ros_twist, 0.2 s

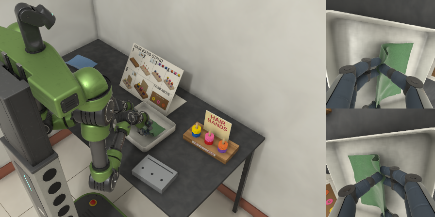R 473 -68 837, 30 0 -95, -95 3 -30, 0, tips 0 -5 142, 12 7 145, -12 7 145. L 476 55 837, 30 -1 -95, 95 -2 30, 0, tips 0 5 142, 12 -7 145, -12 -7 145. Base. Camera -393 -1011 2214, 53 50 -69, 69 -73 0

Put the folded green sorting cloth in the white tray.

right_twist: {linear: {x: -0.054, y: 0.002, z: -0.044}, angular: {x: 0.00, y: -0.02, z: 0.00}}
right_gripper: {position: 0.000}
right_thumb: {thumb_x: 0.000, thumb_y: 0.000, thumb_z: 0.000}
right_index: {index_x: 0.000, index_y: 0.000, index_z: 0.000}
right_middle: {middle_x: 0.000, middle_y: 0.000, middle_z: 0.000}
left_twist: {linear: {x: -0.053, y: -0.003, z: -0.046}, angular: {x: 0.00, y: -0.03, z: 0.00}}
left_gripper: {position: 0.000}
left_thumb: {thumb_x: 0.000, thumb_y: 0.000, thumb_z: 0.000}
left_index: {index_x: 0.000, index_y: 0.000, index_z: 0.000}
left_middle: {middle_x: 0.000, middle_y: 0.000, middle_z: 0.000}
cmd_vel: {linear: {x: 0.000, y: 0.000}, angular: {z: 0.00}}
